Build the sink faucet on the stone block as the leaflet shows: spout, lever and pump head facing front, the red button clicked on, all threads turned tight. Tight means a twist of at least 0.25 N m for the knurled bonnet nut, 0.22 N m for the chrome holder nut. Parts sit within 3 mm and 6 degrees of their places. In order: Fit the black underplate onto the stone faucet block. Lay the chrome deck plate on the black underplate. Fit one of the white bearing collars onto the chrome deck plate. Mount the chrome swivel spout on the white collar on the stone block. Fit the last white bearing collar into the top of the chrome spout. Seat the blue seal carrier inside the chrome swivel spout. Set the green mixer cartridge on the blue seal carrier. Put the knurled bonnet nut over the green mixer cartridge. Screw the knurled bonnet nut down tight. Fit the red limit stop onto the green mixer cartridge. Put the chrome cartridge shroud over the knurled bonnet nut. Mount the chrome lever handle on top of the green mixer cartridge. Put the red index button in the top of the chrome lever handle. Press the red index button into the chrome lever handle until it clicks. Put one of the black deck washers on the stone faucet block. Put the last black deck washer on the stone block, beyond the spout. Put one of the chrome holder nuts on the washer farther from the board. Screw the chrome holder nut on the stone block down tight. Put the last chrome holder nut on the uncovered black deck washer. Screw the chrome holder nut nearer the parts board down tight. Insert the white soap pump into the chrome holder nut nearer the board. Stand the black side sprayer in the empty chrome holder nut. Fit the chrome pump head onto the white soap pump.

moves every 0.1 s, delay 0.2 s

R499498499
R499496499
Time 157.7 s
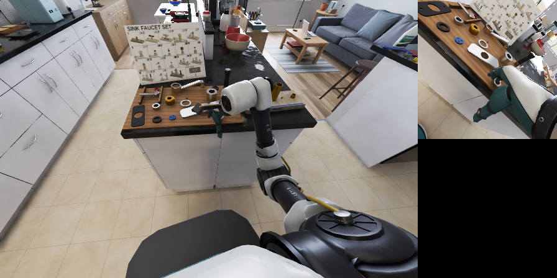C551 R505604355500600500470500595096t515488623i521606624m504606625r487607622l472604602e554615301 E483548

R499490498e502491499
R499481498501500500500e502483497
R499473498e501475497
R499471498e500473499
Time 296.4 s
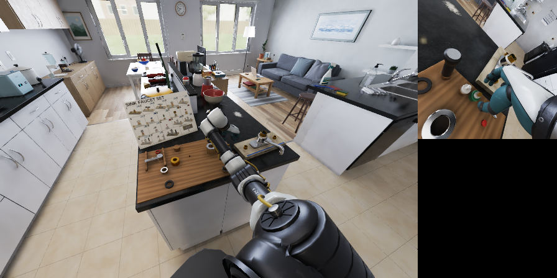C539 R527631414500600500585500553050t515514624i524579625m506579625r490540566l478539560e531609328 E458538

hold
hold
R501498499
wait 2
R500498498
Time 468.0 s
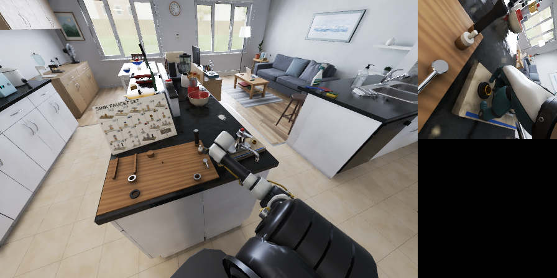C539 R518646403529595509471500596034t515513610i515581611m507544574r490541565l478540559e557618311 E458538

R458491474497476502500
R451497470497473502500
R449499469497472503500
R448500469496471504500
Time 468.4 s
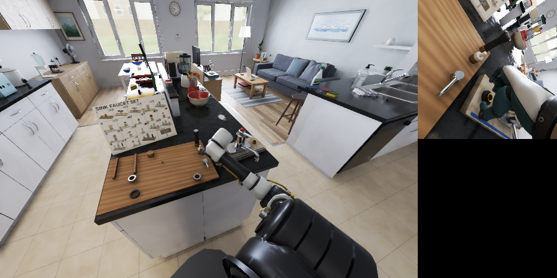C539 R506640396525596513449501586035t515512611i515581612m507544574r490540566l479539560e557617312 E458538

R450500470496471504500
R449501470496471503500
R449500470497471503500
R448500470496471503500
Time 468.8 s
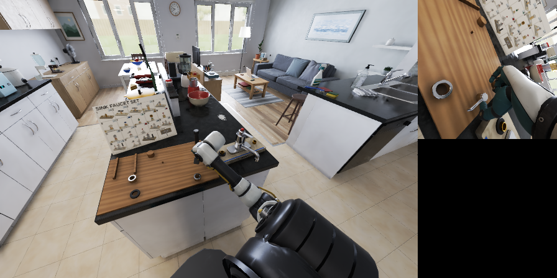C539 R483641383513598517416502555035t515512611i515581612m507544574r490540566l479539560e544625307 E458538

R449500470496471502500
R449500470495472501500
R449500470495472501500
R448500470495471500500
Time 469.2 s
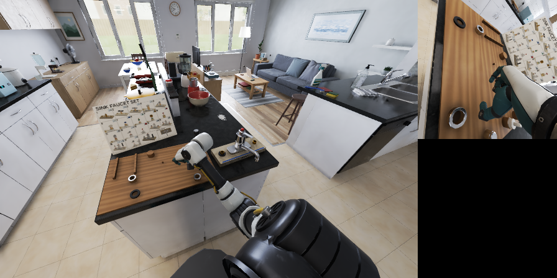C539 R465641372505599516402501522035t515512611i515581612m507544574r490540566l479539560e530628305 E458538

R448500470496471499500
R449500471496472499500
R449500470495472499500
R449500470495471499500
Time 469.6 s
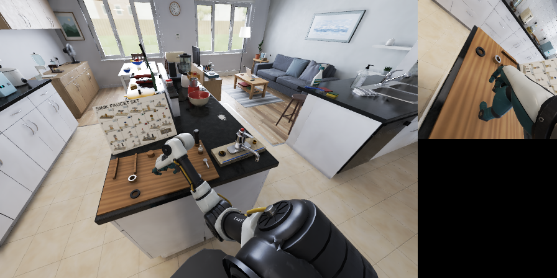C539 R444642360500599510402502482035t515512611i515581612m507544574r490540566l479539560e508627303 E458538

R450499470496472499500
R451499471496473499500
R456499474496476499500
R466499480497481500500
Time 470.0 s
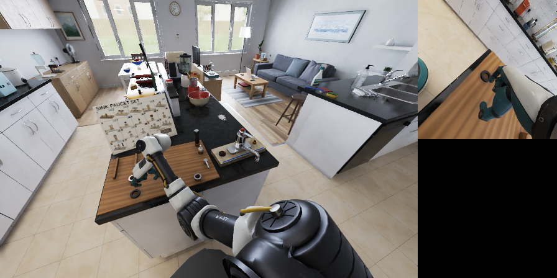C539 R423643349500600504416502445035t515512611i515581612m507544574r490540566l479539560e487618302 E458538

R480499487499488500500
R492498493
hold
hold
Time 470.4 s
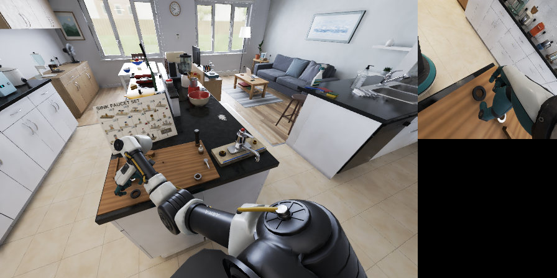C539 R412643342500600500432500427035t515512611i515581612m507544574r490540566l479539560e475608302 E458538

R500499499
R499500499
R499508499
R499516499
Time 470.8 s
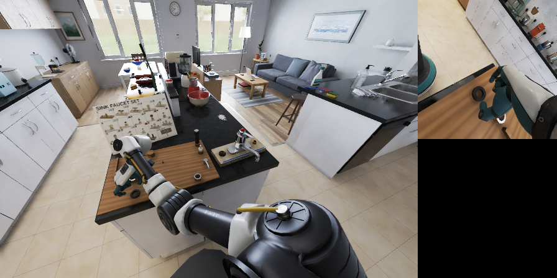C539 R411643342500600500432500427035t515512611i515581612m507544574r490540566l479539560e474607302 E458538

R500519498
R500516498
R501513499
R500510499
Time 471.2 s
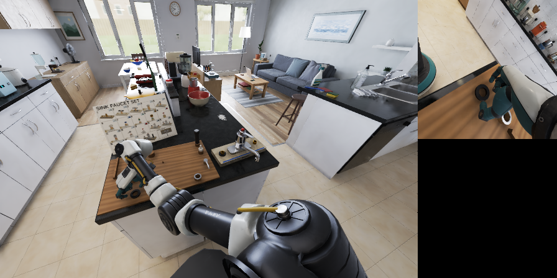C539 R411649342500600500432500427035t515512611i515581612m507544574r490540566l479539560e475608302 E458538

R500505499
hold
hold
R500502499t501505496i501495496
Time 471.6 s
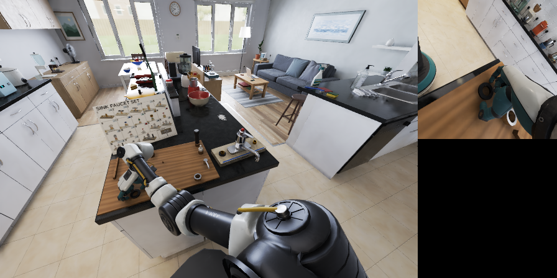C539 R411653342500600500432500427035t515512611i515581612m507544574r490540566l479539560e475609302 E458538

R500503499
R500503498
R500501498t500504498i500497499
Rt501505499i501495500
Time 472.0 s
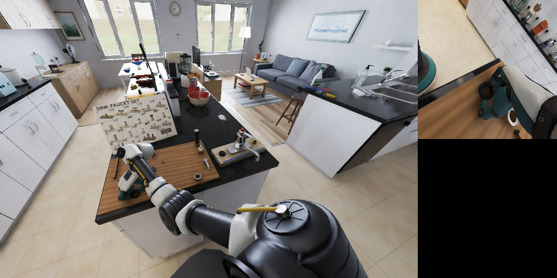C539 R411654342500600500432500427029t516516607i516577608m507544574r490540566l479539560e475609302 E458538

hold
R501500499t500501500i500500501
Rt500501500i500499500m500500499r500500499l500500499
R501500499500500500500t500503499i500497499m500500497r500500497l500500497
Rl501500497
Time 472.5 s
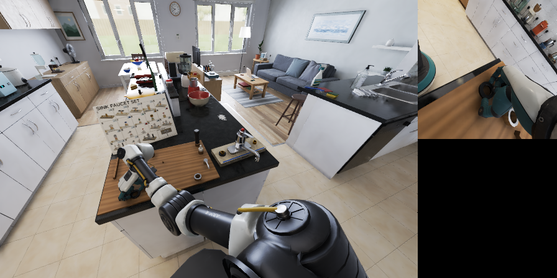C539 R411654342500600500432500427024t517520606i517574607m507544574r490540566l479539560e475609302 E458538

Ri500496499m500500497r500500497
R503494500500501500500m500500497r500500497l501501498
R508484503500503500500t500503500m500500497l500500498
R520479510500508500500m500500497r500500497l500500498
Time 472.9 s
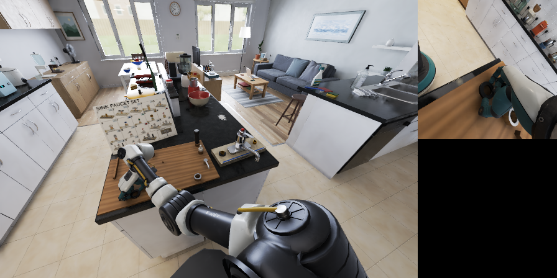C539 R411654342500600500432500427023t516520606i516574607m507544571r490540563l479539557e475609302 E458538

R536484518500513500500m500500497l500500498
R548491524500517500500
R553493527500519500500t500504499i500496500m500500497r500501498l500501498
R553493527500520499500
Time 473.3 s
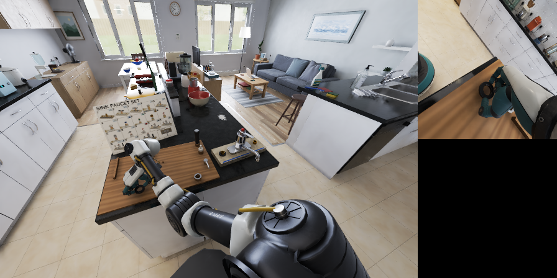C539 R419649346499600500425499434023t516520606i517574607m507544568r490540560l479540554e482614303 E458538

R552493526500520499500
R550493526500519500500m500501499r500502499l500501500
R552493527500519500500
R552493527500519500500
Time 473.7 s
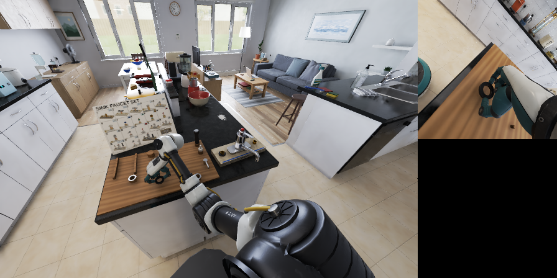C539 R440646357500600500410500457023t516520606i516573608m507544565r490541558l478541552e501622307 E458538

R551493526500519500500
R551493526500519500500
R552493526500520500500
R551493526500519500500
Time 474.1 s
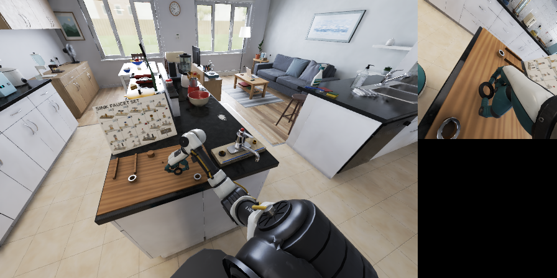C539 R461644368500600500401500483024t516520606i516573608m507545564r490542557l478541552e526623314 E458538

R550493525500519500500
R542494522500516500500
R533495517500513500500
R521491514500509500500
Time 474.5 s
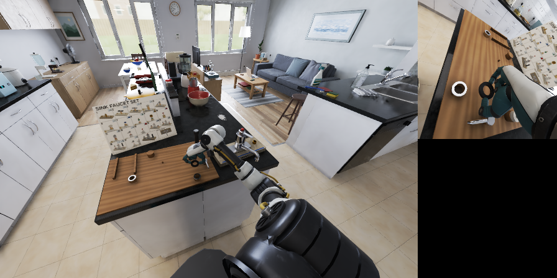C539 R481642379500600500401500510024t516520606i516573608m507545564r490542557l478541552e553614318 E458538

R513483516500506500500
R508472522500506500500
R508463529500507500500
R510457534501508499500
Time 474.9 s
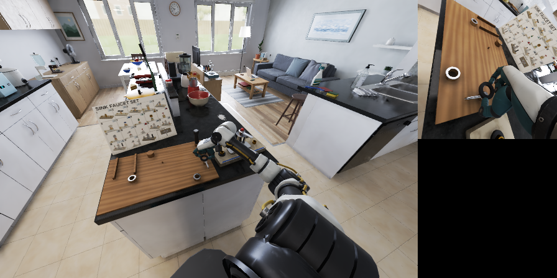C539 R492638387499600500403500525024t516520606i516573608m507545564r490542557l478541552e564604321 E458538

R511454535501509499500
R511454535500509500500
R512456535500510500500
R517460537500511500500
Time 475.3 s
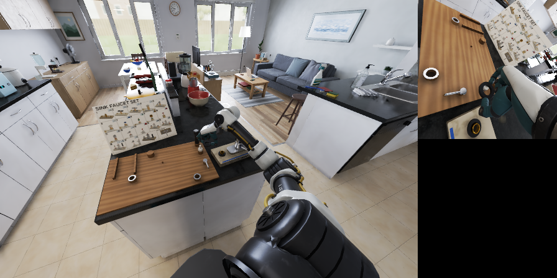C539 R496622400500600500406500535024t516520606i516573608m507545564r490542557l478541552e559598328 E458538

R522466538501513499500
R530474539501515499500
R537485538501517500500
R544493534500518500500
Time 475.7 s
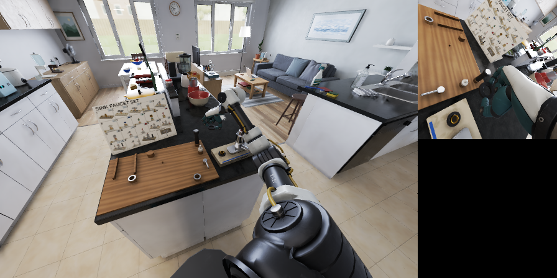C539 R503607415499600500413500549024t516520606i516573608m507545564r490542557l478541552e549591337 E458538

R549497530501519499500i501495498
R552499523501519499500
R555502516501519499500
R555509509501518499500
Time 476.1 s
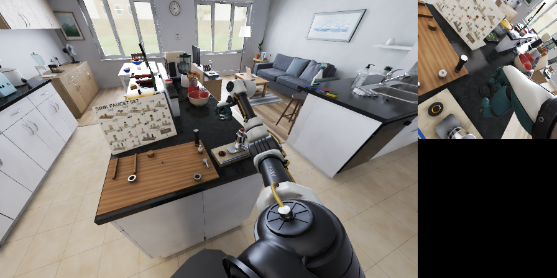C539 R520603430499600499427500569024t516520606i516573608m507545564r490542557l478541552e546583341 E458538

R552519502501516499500
R547529496501513499500
R543536492501511500500
R539539489501510500500
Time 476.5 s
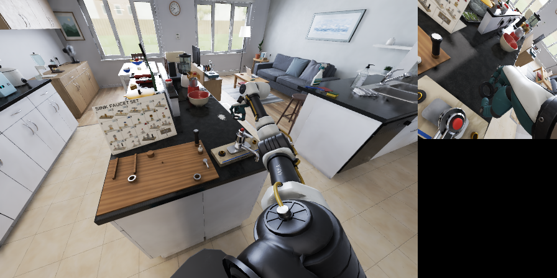C539 R541608435500600500447500585023t516520606i517573607m507545564r490542557l478541552e555581339 E458538

R538541487500510500500
R536541487500509500500
R534541487500508500500
R530535489501507500500
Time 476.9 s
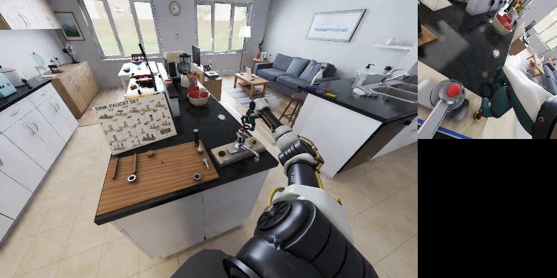C539 R558624432500600500460500592023t516520606i517573607m507545564r490542557l478541552e571581330 E458538

R522526491500506500500
R514515493500504499500
R505507495
hold
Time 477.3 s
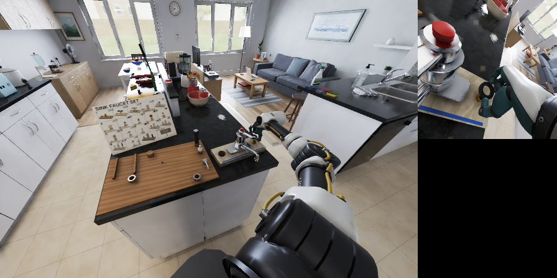C539 R570639429499600500469500595023t516520606i517573607m507545564r490542557l478541552e577581325 E458538

hold
hold
hold
hold
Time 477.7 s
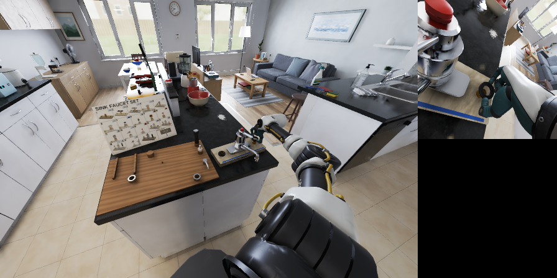C539 R572641428500600500471500596023t516520606i517573607m507545564r490542557l478541552e578582325 E458538

R499497496
R498497495
R499497496
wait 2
R500501498500497501500
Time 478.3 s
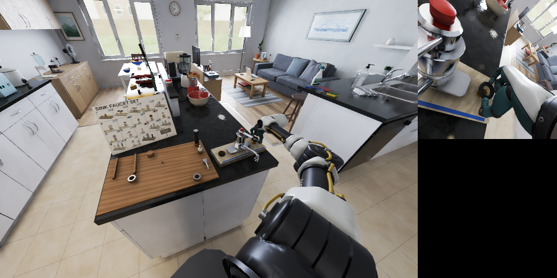C539 R572641428500600500471500596023t516520606i517573607m507545564r490542557l478541552e579581324 E458538

R500504498500494501500
R499506498500493500500
R498506498500495500500
R498506497
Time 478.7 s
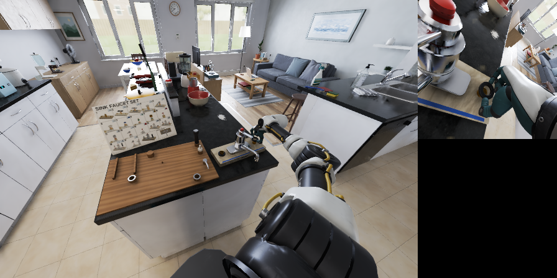C539 R572642428499600500467500594023t516520606i517573607m507545564r490542557l478541552e577582325 E458538

R499506497
R499503497
hold
hold
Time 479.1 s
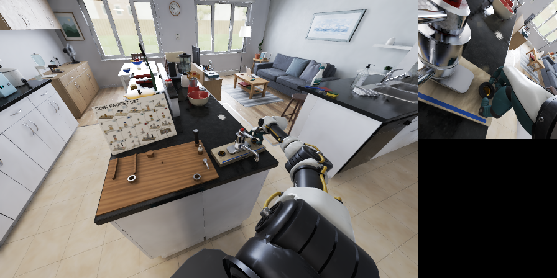C539 R572645428499600500463500593023t516520606i517573607m507545564r490542557l478541552e574585326 E458538

hold
hold
R499501497
R499504498
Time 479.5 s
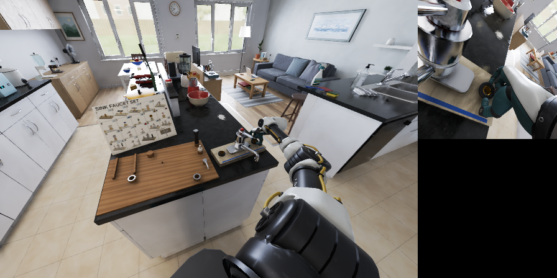C539 R572646428499600500463500593024t516520606i517573607m507545564r490542557l478541552e573585326 E458538

R499507498
R498506497
R498503497
hold
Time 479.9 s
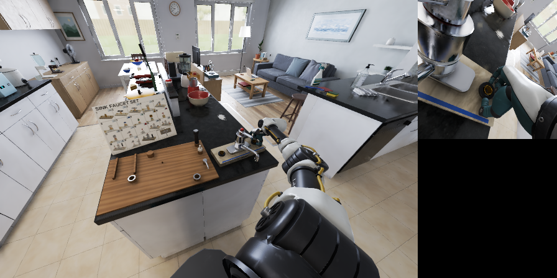C539 R572648428499600500463500593024t516520606i517573607m507545564r490542557l478541552e572587327 E458538

hold
Rt501503500i500497500
R499498498t500501500i500499500
R499497498t500499500i500501500
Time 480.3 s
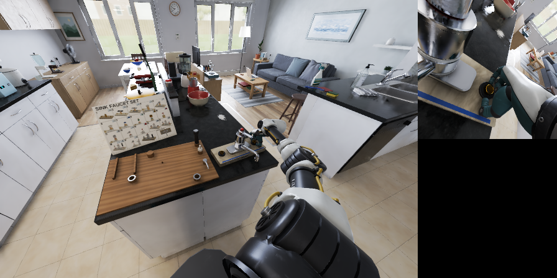C539 R572649428499600500463500593023t516520606i517573607m507545564r490542557l478541552e571587327 E458538

R499496497t499497500i500503500
Rt497495501i499505501
R499494498t499493503i499506503m500499504r500499504l500498502
R499488498t500496503m500499507l500499504
